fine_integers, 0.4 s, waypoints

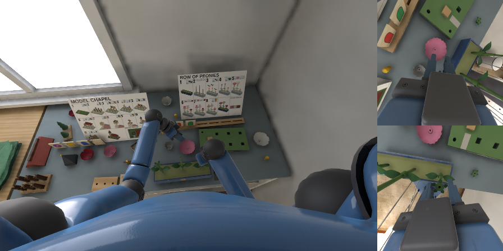R 316 -100 199, 13 5 -99, 35 -93 0, 37. L 470 5 153, -7 -49 -87, -91 -33 26, 22. Base. Camera 95 -6 946, 49 -4 -87, -9 -100 0
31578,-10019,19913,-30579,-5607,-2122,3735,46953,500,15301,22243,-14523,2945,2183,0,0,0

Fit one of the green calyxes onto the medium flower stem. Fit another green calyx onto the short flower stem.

31606,-10018,19892,-30572,-5608,-2107,14,51912,-1210,8484,22114,-14294,4058,2182,4,-14,-2
